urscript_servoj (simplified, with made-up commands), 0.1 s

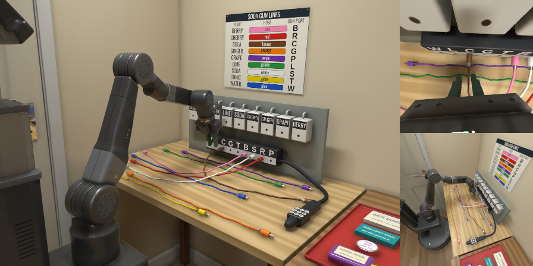R joints -14 35 69 -2 54 5, 684 79 103, 36 6 -93, 16 -99 0, 22. Torso joints 264. Base. Camera -368 -861 501, 70 68 -24, 70 -72 1
servoj([-0.2383, 0.6062, 1.2121, -0.0329, 0.9449, 0.0960])
rq_move(205)
set_torso([0.264])
set_base([0.000, 0.000, 0.0000])

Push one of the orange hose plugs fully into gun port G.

servoj([-0.2447, 0.5327, 1.2921, 0.0402, 0.9402, -0.0957])
